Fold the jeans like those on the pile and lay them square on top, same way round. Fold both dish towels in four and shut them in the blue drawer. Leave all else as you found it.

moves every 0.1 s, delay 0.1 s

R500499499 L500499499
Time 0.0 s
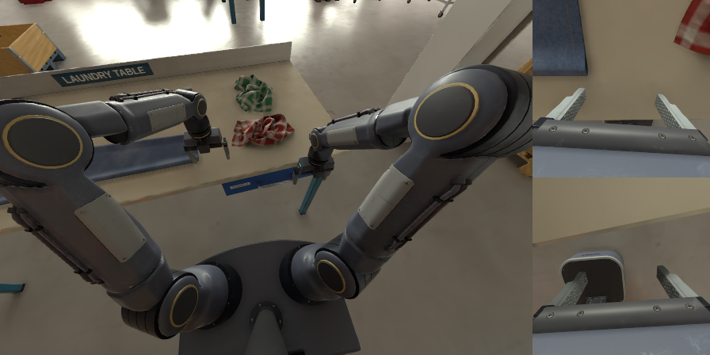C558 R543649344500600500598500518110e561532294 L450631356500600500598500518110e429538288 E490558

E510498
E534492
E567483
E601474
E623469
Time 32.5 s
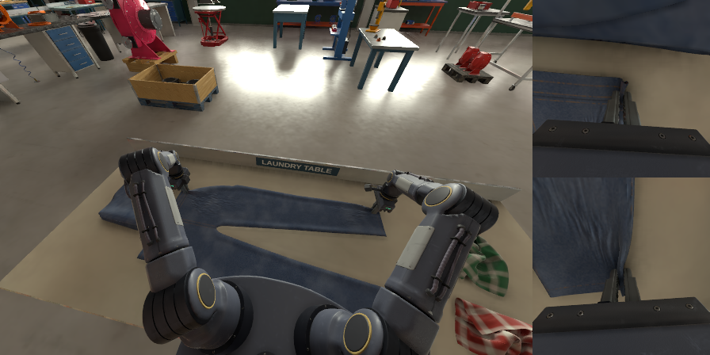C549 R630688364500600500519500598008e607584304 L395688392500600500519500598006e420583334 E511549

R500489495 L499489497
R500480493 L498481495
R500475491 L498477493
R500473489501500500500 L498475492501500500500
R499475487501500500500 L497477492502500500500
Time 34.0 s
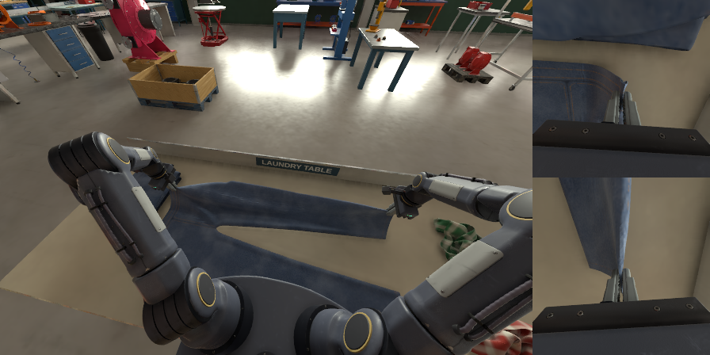C549 R628661346503598517519483597004e605554279 L392664379504599517519483597006e416558313 E511549

hold
hold
hold
hold
hold
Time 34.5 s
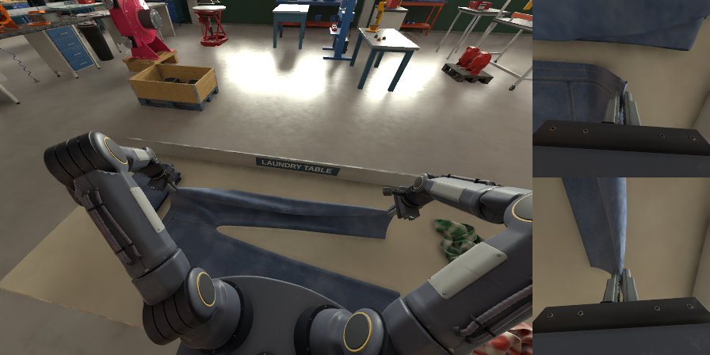C549 R628661346503599517519483597004e605554278 L392664378504598517519483597006e416557313 E511549

hold
hold
hold
hold
hold
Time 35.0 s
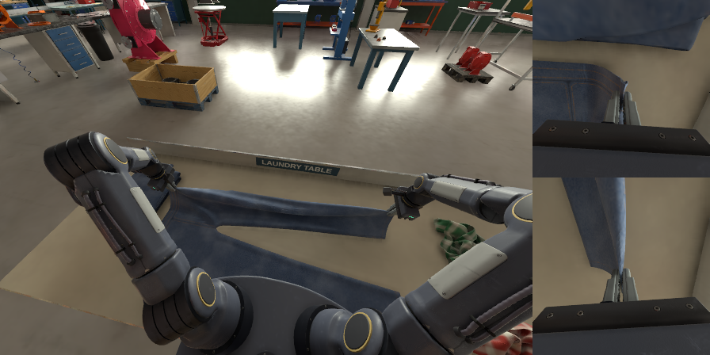C549 R628661346503598517519483597004e605554278 L392664378504598517519483597006e416557313 E511549

hold
hold
hold
hold
hold
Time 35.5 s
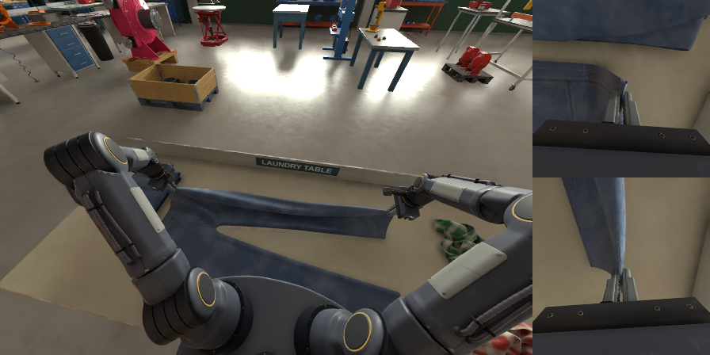C549 R628661346503598517519483597004e605554278 L392664378504598517519483597006e416557313 E511549

hold
hold
hold
hold
hold
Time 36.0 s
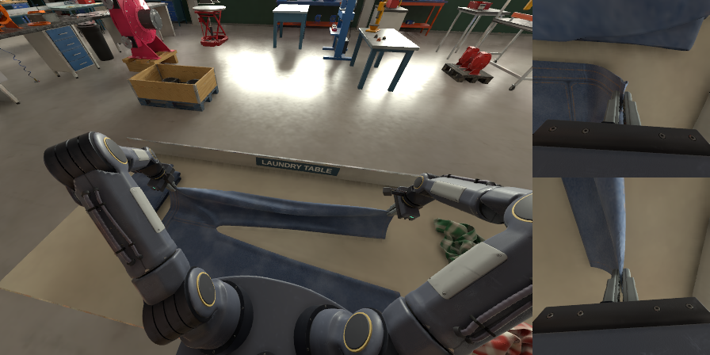C549 R628661346503598517519483597004e605554278 L392664378504598517519483597006e416557313 E511549

hold
hold
hold
hold
hold
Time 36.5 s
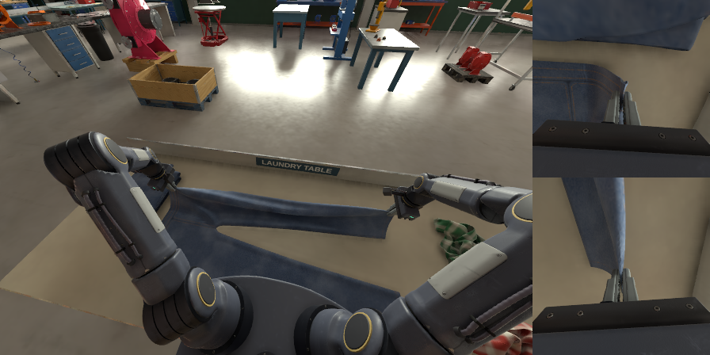C549 R628661346503598517519483597004e605554278 L392664378504598517519483597006e416557313 E511549

hold
hold
hold
hold
hold
